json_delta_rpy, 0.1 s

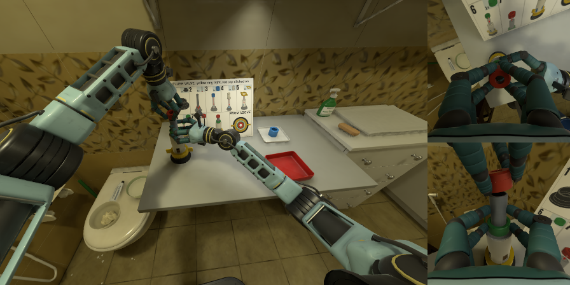R 619 37 988, 58 81 -9, 81 -58 0, 20, tips 19 -18 129, 19 18 129, -19 25 131, -19 -25 131. L 623 44 1054, 24 -11 -97, -42 -91 0, 4, tips 20 10 128, 19 -11 128, -19 -14 130, -19 16 130. Base. Head -11 41. Camera 137 -17 1322, 73 -15 -66, -20 -98 0

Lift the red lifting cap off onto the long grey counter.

{"right": {"grip": 0.05}, "left": {"position": {"x": 0.0, "y": 0.1, "z": 0.6}, "grip": 0.00}}
